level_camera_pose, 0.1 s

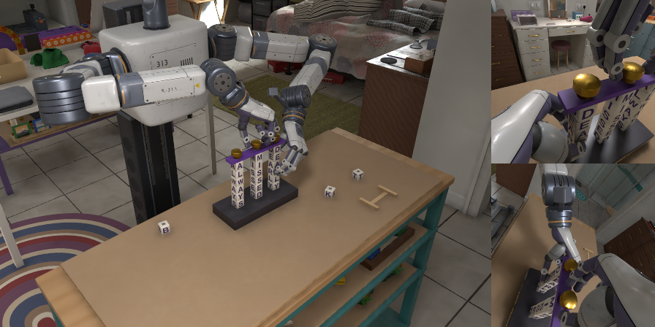R 22 547 975, 0 100 1, 91 0 41, 34, tips 15 22 124, 24 71 125, 6 71 125, -9 40 66, -21 39 59. L 73 657 1017, -56 77 -32, -50 0 87, 19, tips 15 -30 125, 24 -65 125, 6 -63 125, -10 -43 56, -22 -42 51. Base. Camera 1564, -1 53 85, 100 1 0
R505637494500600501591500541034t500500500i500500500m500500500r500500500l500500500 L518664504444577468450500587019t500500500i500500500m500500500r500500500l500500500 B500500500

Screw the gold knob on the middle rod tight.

R505637494500600500568500573032t500503500i500498500m500497500 L518664504444577468450500586004t502478492i498512496m500510496
